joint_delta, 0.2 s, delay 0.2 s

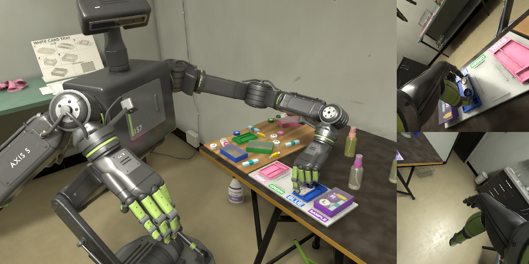R joints 47 75 -12 131 78 -98 43, 381 -328 249, 0 0 -100, 100 0 0, 96, tips 15 -12 123, 21 106 124, 4 106 125, -13 107 122, -28 104 102. L joints 68 33 -65 61 107 -87 -95, 534 176 32, 9 -8 -99, 42 90 -4, 37, tips 15 -11 125, 15 -81 126, 6 -44 67, -10 -41 59, -22 -41 54. Torso joints 300. Base. Camera 709 -627 620, -51 74 -44, 84 53 -8

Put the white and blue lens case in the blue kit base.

R499501501500501500500500 L503496498494499494503508t500506500i500495500m500500501r500500500l501500500 B500500500
